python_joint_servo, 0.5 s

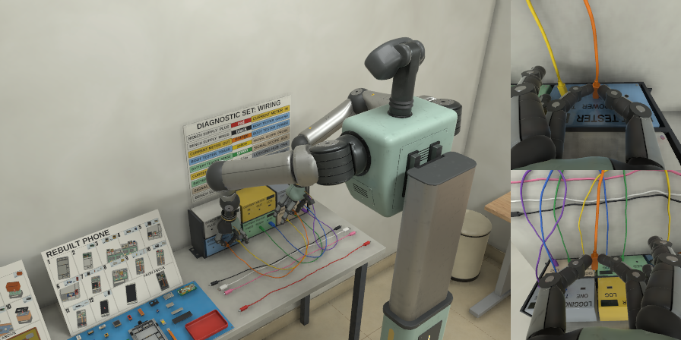R joints 84 4 -113 91 -66 -17 87, 479 27 165, 18 -1 -98, -1 100 -1, 7, tips 0 -15 144, 23 79 144, 0 10 146, -23 80 144. L joints 71 37 -113 72 -42 -11 30, 590 284 53, 21 -2 -98, 11 99 0, 4, tips 0 11 143, 23 -77 145, 0 -10 146, -23 -78 145. Torso joints 924. Base. Camera -779 1056 1299, 72 -48 -50, -57 -82 -3
right.servo_j([1.458, 0.063, -1.978, 1.588, -1.156, -0.301, 1.516])
right.gripper.move(0.007)
right.move_thumb(0.000, -0.015, 0.144)
right.move_index(0.023, 0.079, 0.144)
right.move_middle(0.000, 0.010, 0.146)
right.move_ring(-0.023, 0.080, 0.144)
left.servo_j([1.241, 0.644, -1.979, 1.265, -0.736, -0.191, 0.516])
left.gripper.move(0.004)
left.move_thumb(0.000, 0.011, 0.143)
left.move_index(0.023, -0.077, 0.145)
left.move_middle(0.000, -0.010, 0.146)
left.move_ring(-0.023, -0.078, 0.145)
torso.move(0.924)
base.move(0.000, 0.000, 0.000)

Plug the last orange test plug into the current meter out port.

right.servo_j([1.458, 0.063, -1.978, 1.583, -1.155, -0.299, 1.512])
right.gripper.move(0.000)
right.move_thumb(0.000, -0.009, 0.142)
right.move_middle(0.000, 0.002, 0.143)
right.move_ring(-0.023, 0.079, 0.144)
left.servo_j([1.240, 0.620, -1.978, 1.220, -0.733, -0.170, 0.498])
left.gripper.move(0.000)
left.move_thumb(0.000, -0.015, 0.128)
left.move_middle(0.000, 0.031, 0.116)
